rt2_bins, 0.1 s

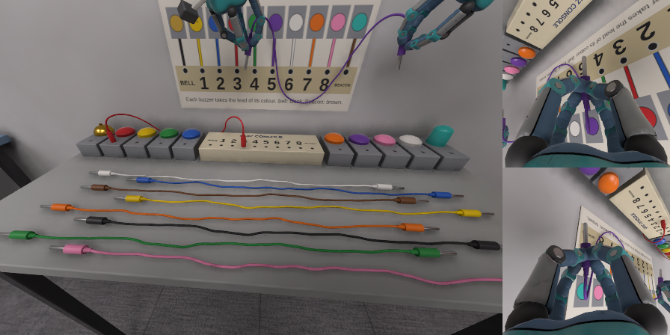R 603 -316 276, 50 29 -82, 0 94 34, 5, tips 0 -4 120, 6 0 120, 0 14 121, -15 0 121. L 627 13 274, 49 -29 -82, 9 96 -28, 5, tips 0 3 121, 6 0 120, 0 -16 121, -14 0 121. Base. Head 0 35. Camera 165 0 278, 82 0 -57, 0 -100 0

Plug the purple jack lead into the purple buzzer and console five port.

0 131 129 124 137 123 123 255 128 128 128 128 128 128 128 128 128 128 128 128 130 119 124 118 123 136 255 128 128 128 128 128 128 128 128 127 128 128 128 128 128 128 128 128
